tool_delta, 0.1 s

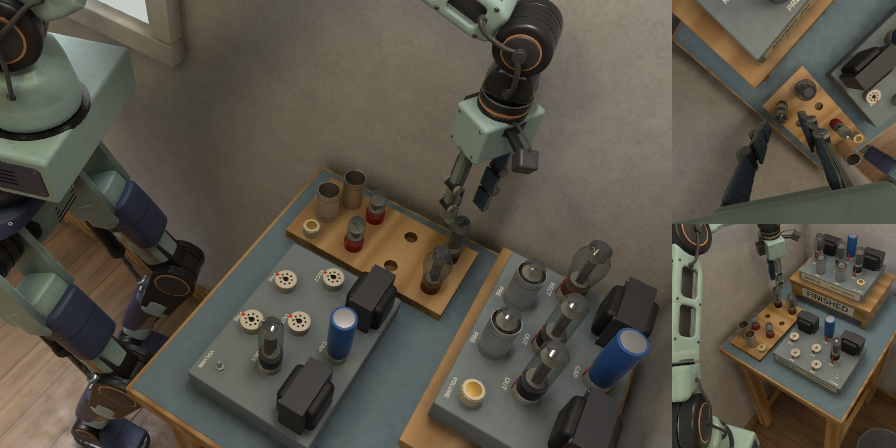R 247 675 599, 1 100 0, -88 1 -48, 49. Base. Camera 833, 7 78 63, 100 -8 0

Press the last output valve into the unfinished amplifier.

R498494510501500500500 B500500500
